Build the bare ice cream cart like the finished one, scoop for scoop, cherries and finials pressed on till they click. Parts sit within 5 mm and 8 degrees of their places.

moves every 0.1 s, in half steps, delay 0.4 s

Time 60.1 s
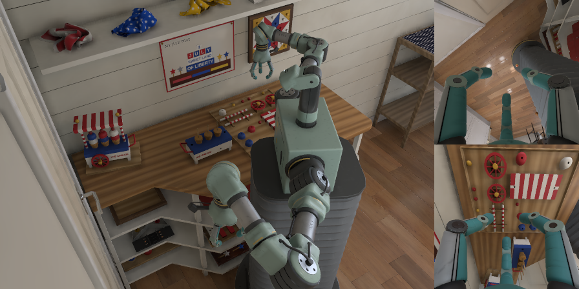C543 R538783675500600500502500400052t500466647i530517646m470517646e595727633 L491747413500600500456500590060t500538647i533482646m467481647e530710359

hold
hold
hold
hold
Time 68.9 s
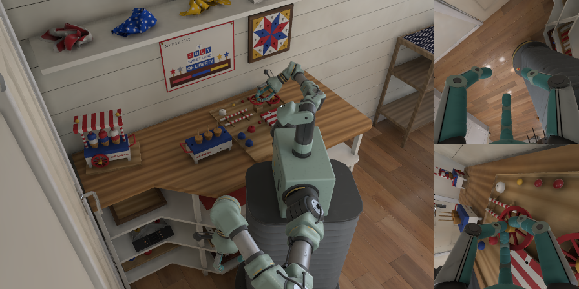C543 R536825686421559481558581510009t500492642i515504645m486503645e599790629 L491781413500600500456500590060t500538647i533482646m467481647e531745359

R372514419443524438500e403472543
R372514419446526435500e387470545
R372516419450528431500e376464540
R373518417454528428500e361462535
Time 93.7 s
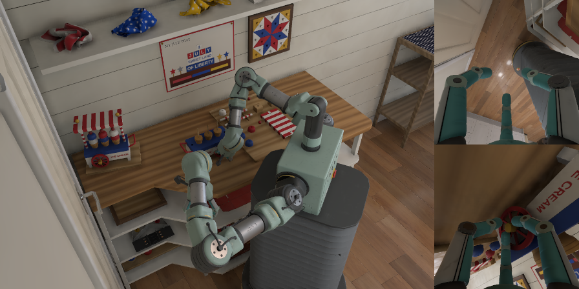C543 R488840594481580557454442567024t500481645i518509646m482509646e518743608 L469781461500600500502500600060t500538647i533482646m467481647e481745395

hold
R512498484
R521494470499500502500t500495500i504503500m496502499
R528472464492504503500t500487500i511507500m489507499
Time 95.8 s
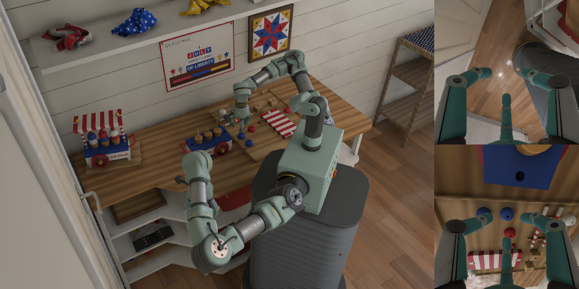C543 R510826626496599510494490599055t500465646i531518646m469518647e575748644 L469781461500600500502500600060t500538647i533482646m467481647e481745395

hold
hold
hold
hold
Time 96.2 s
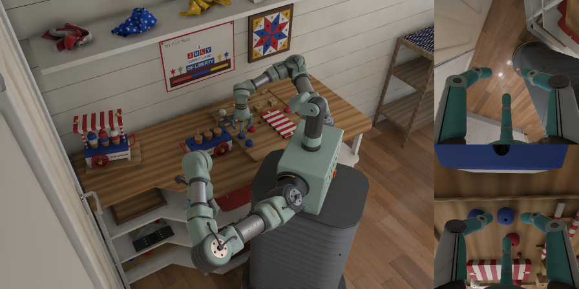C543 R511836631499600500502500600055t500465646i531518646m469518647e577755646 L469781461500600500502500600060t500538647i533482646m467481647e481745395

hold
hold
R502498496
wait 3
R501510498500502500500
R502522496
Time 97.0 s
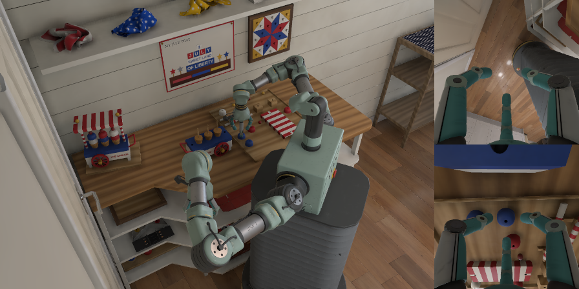C543 R511837631500600500503500600055t500465646i531518646m469518647e577756646 L469781461500600500502500600060t500538647i533482646m467481647e481745395

R503534497
R503536499
R503532499
R503524499500500500500
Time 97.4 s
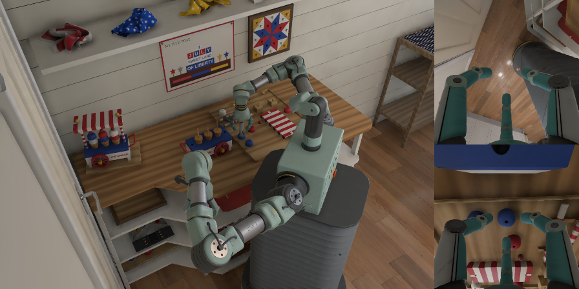C543 R511838630500600500503500600055t500465646i531518646m469518647e577756646 L469781461500600500502500600060t500538647i533482646m467481647e481745395

R501514498
hold
hold
Rt500504500i497498500m504498500
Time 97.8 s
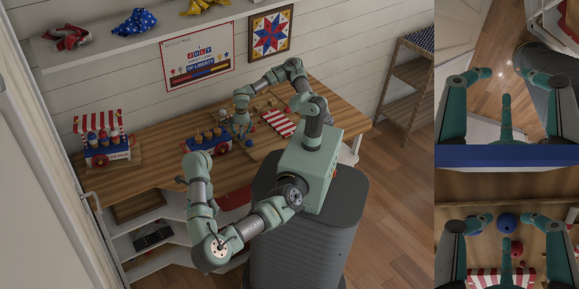C543 R511843630500600500504500600055t500465646i531518646m469518647e575758646 L469781461500600500502500600060t500538647i533482646m467481647e481745395

R503498499t500511500i490494500m510494500
Rt500511500m510494500
Rt500502499i498499499m503498499
Rt500505498i493496497m508496497
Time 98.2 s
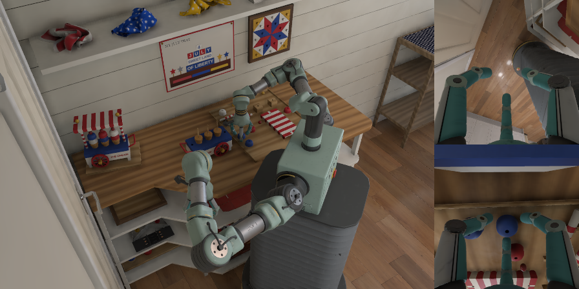C543 R511845630500600500504500600055t500465646i531518646m469518647e575759646 L469781461500600500502500600060t500538647i533482646m467481647e481745395

Rt500510496i487493494m513492494
Rt500513496i484491494m516491493
hold
hold
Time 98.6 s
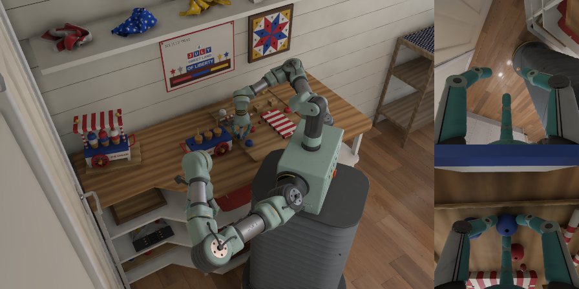C543 R511845630500600500504500600039t500473646i524514646m477513646e575759646 L469781461500600500502500600060t500538647i533482646m467481647e481745395

hold
R502476501
R500452500500502500500
R499416497500508500500
R495388496500516500500
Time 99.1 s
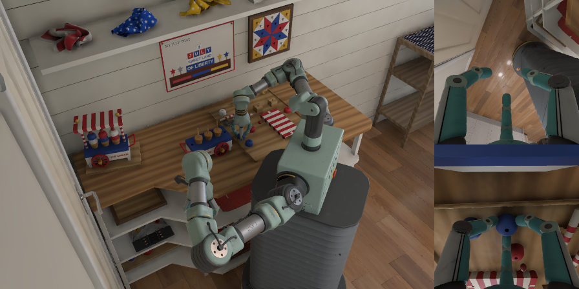C543 R511845630500600500504500600034t500475646i522513646m479512646e575759646 L469781461500600500502500600060t500538647i533482646m467481647e481745395

R489368491500524500500
R480358486500526500500e488432483
R466358478501528498500e471426478
R453362472501528498500e454422470
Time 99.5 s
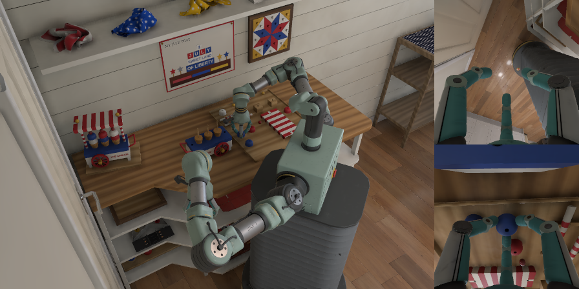C543 R511840630500600500505500600034t500475646i522513646m479512646e576757646 L469781461500600500502500600060t500538647i533482646m467481647e481745395

R436372462501528498500
R422384453500528500500
R407404444500528500500
R394422438500528500500
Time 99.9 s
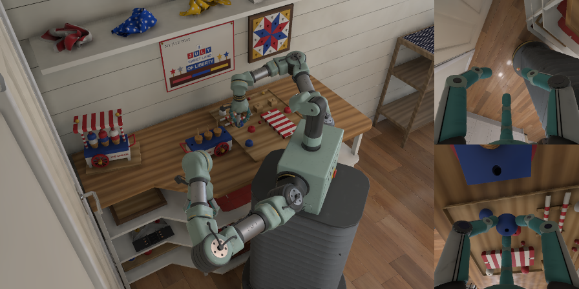C543 R508820629500600500517500599034t500475646i522513646m479512646e576748644 L469781461500600500502500600060t500538647i533482646m467481647e481745395

R387448435500528500500
R383468433500526500500
R392488437500524500500
R407502444499522502500
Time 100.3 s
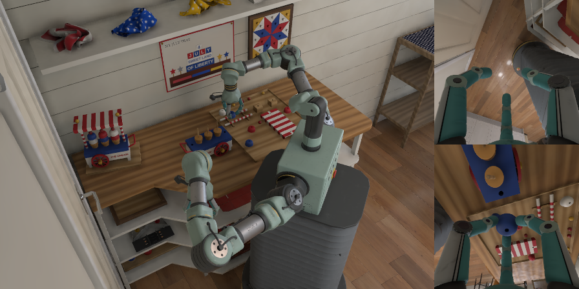C543 R497801623500600500532500595034t500475646i522513646m479512646e566737639 L469781461500600500502500600060t500538647i533482646m467481647e481745395

R432512457499516502500
R453514472499512502500
R474512484
hold
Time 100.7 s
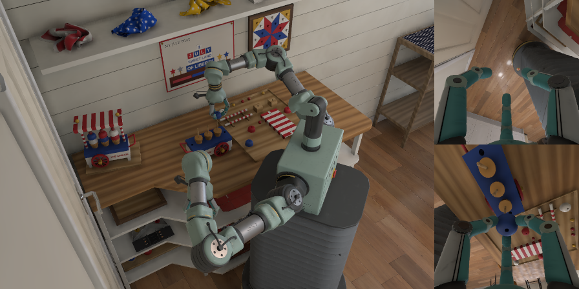C543 R480795613501600500545499589034t500475646i522513646m479512646e548733629 L469781461500600500502500600060t500538647i533482646m467481647e481745395

Ri486491493m514492494
hold
hold
hold
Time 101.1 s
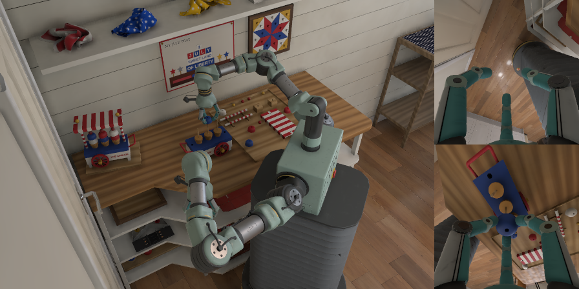C543 R470797607501600500552500586034t500475646i522513646m479512646e539734624 L469781461500600500502500600060t500538647i533482646m467481647e481745395

hold
R505498503
hold
hold
hold
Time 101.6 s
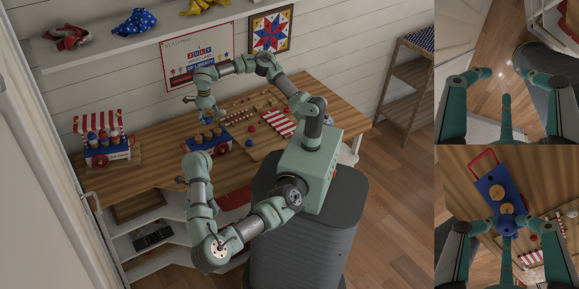C543 R469798607501600500552500585034t500475646i522513646m479512646e538735624 L469781461500600500502500600060t500538647i533482646m467481647e481745395

R504498502
hold
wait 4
R504504500501500503500
R507510499499500506500
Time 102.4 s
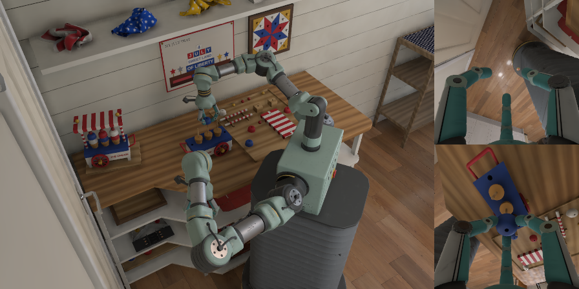C543 R470798607501600500552500585034t500475646i522513646m479512646e538735624 L469781461500600500502500600060t500538647i533482646m467481647e481745395

R507518499
R504524500
R504530500
R502536501
R502546501
R502556501
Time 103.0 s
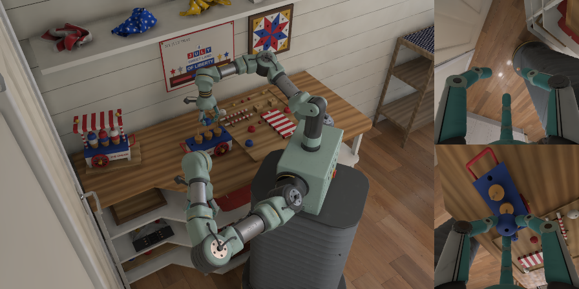C543 R470800607498600500552501585034t500475646i522513646m479512646e539736625 L469781461500600500502500600060t500538647i533482646m467481647e481745395

R504558502
R504556500
R504544502
R504530500t500509497i490493496m510494496
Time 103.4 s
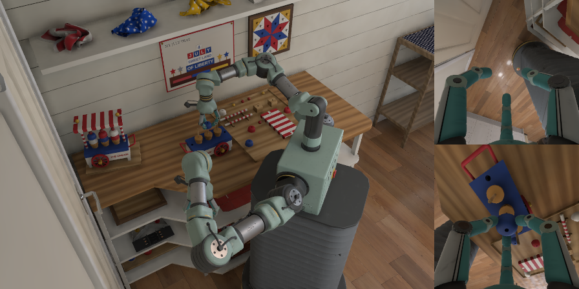C543 R470806607498600500552501585034t500475646i522513646m479512646e539739627 L469781461500600500502500600060t500538647i533482646m467481647e481745395

R502516501t500503499i496498499m503498499
Rt500499500i501500500m499500500
Rt500498500i502501500m498501500
Rt500497500i503502500m498502500
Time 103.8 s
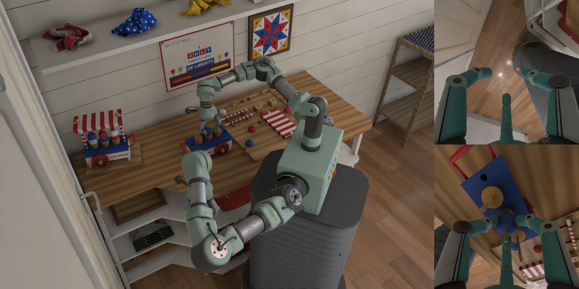C543 R470814607498600499552502585034t500475646i522513646m479512646e538744628 L469781461500600500502500600060t500538647i533482646m467481647e481745395

Rt500496500i503502500m497502500
hold
Rm497502500
Rt500499500i501501500
Rt500499500m498501500
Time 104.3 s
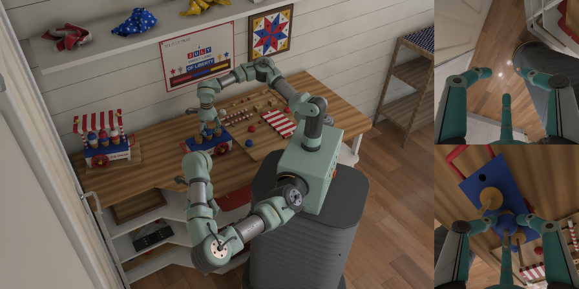C543 R470816607498600500552502585039t500472646i525514646m477513646e538745628 L469781461500600500502500600060t500538647i533482646m467481647e481745395

Rt500499500
Ri501500500
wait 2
R504476500
R504454500
R503430499
R504420500
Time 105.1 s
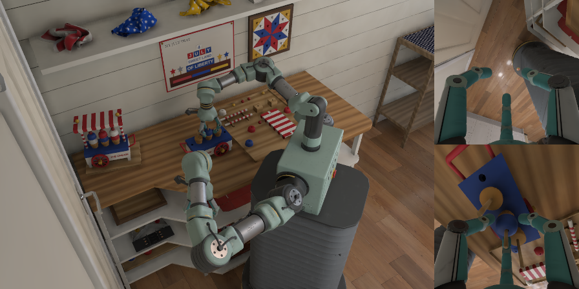C543 R470816607498600499552502585048t500468646i528516646m473516646e538745628 L469781461500600500502500600060t500538647i533482646m467481647e481745395

R514424502
R532438508500502500500t500496500i503502500m497502500
R565462517
R598484526500504500500
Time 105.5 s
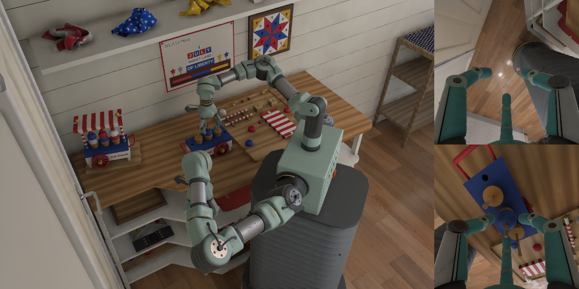C543 R470810607498600499552502585048t500468646i528516646m473516646e539743628 L469781461500600500502500600060t500538647i533482646m467481647e481745395

R628500533
R642510537500504500500
R648516537501504498500
R649520536499504497500
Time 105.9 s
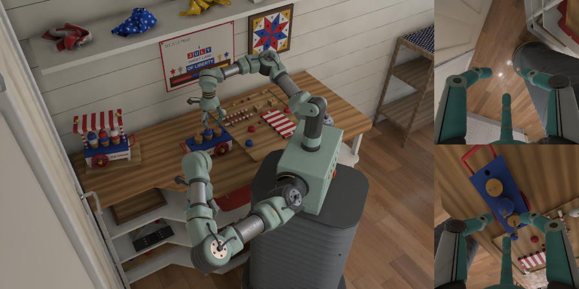C543 R475801608498600500553501585054t500465646i530517646m470517646e543737628 L469782460500600500502500600060t500538647i533482646m467481647e481745395

R647522535499504497500
R647524535499504497500
R647526535501506498500
R647528535
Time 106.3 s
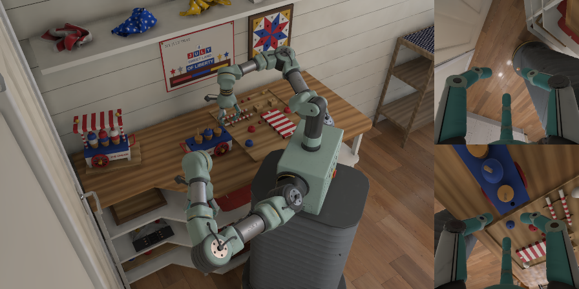C543 R496802614498600500554501584055t500464646i531518646m470518646e561738637 L469781461500600500502500600060t500538647i533482646m467481647e481745395

R647530535501504498500
R645532534501504498500
R645532534499504497500
R644532536501504498500
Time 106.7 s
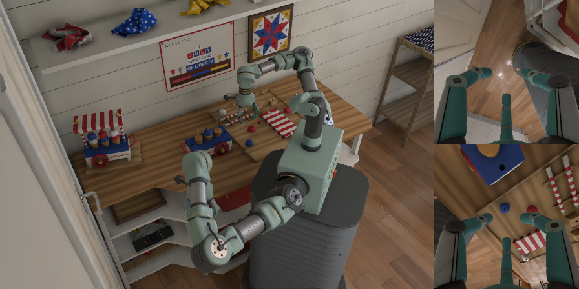C543 R518806619498600500556501583055t500464646i531518646m470518646e582743644 L469781461500600500502500600060t500538647i533482646m467481647e481745395

R644534536501504498500
R643538533501504498500
R643540533499506497500
R642542532e626614428
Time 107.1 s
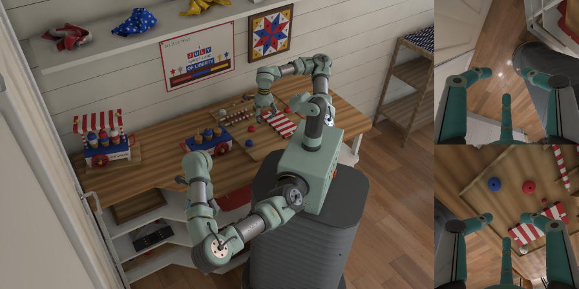C543 R540811625499600500558501581055t500464646i531518646m470518646e605754645 L469781461500600500502500600060t500538647i533482646m467481647e481745395

R642544532499506497500e630580415
R643548533e631542402
R641550534502506496500e627516398
R636554534e611508397
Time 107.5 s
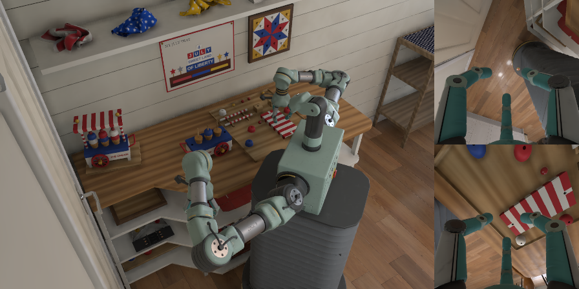C543 R562817630499600500560501580055t500464646i531518646m470518646e628774639 L469781461500600500502500600060t500538647i533482646m467481647e481745395

R618556530503504497500e589512407
R597558523503504499500e566518420
R568552516e542518442
R542544509e524518463
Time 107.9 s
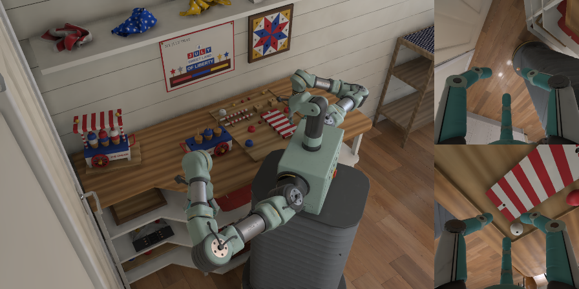C543 R583825635499600499562501578055t500464646i531518646m470518646e647785625 L469781461500600500502500600060t500538647i533482646m467481647e481745395

R522528504
hold
hold
hold
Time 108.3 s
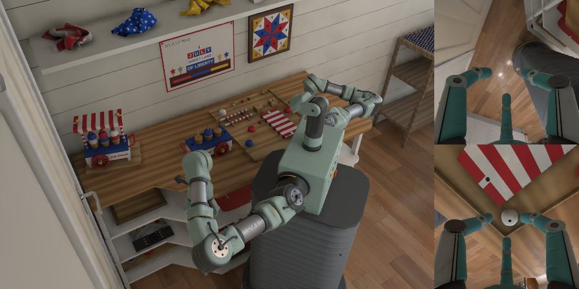C543 R597834639500600500563500577055t500464646i531518646m470518646e660787612 L469781461500600500502500600060t500538647i533482646m467481647e480745395

R501498498
hold
hold
hold
hold
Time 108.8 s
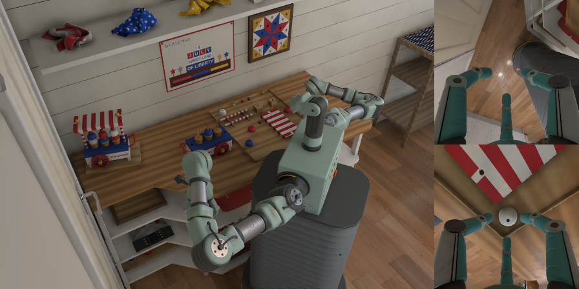C543 R599837640500600500564500577055t500464646i531518646m470518646e661789609 L469781461500600500502500600060t500538647i533482646m467481647e480745395

R499496497
hold
hold
hold
R501498498
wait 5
R502504501
R503512503
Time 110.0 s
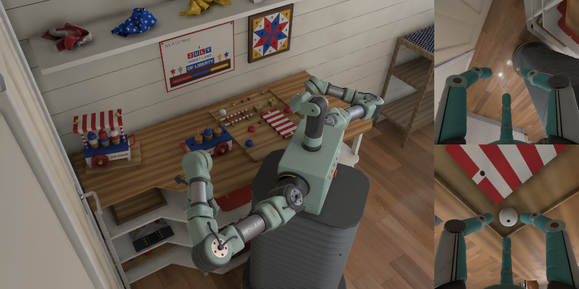C543 R598837639500600500564500577055t500464646i531518646m470518646e661789609 L469781461500600500502500600060t500538647i533482646m467481647e480745395

R502518505
R502520505
R501526503
R502530501
R503530499500500500500
R503524499
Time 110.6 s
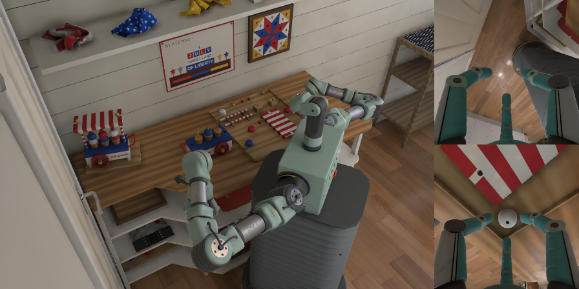C543 R599839640500600500564500577055t500464646i531518646m470518646e661789609 L469781461500600500502500600060t500538647i533482646m467481647e480745395

R501516498
hold
R501502498
Rt500503500i497498500m503498500
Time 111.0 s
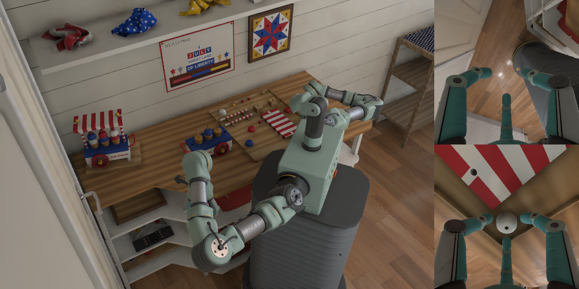C543 R599843640500600500564500577055t500464646i531518646m470518646e661790609 L469781461500600500502500600060t500538647i533482646m467481647e480745395

Rt500511500i490494500m510494500
Rt500511500
Rt500501500i498499500m502499500
Rt500505498i493496497m507496497
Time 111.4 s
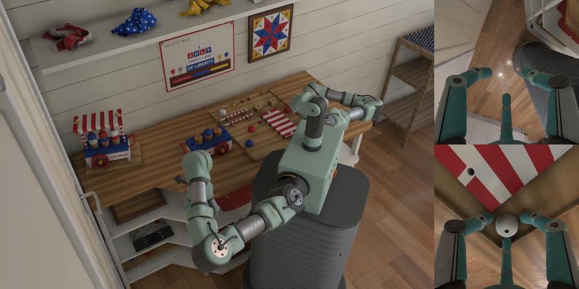C543 R599845640500600500564500577055t500464646i531518646m470518646e661791609 L469781461500600500502500600060t500538647i533482646m467481647e480745395

Rt500510496i487493494m513492494
Rt500513495i484491493m516491493
hold
hold
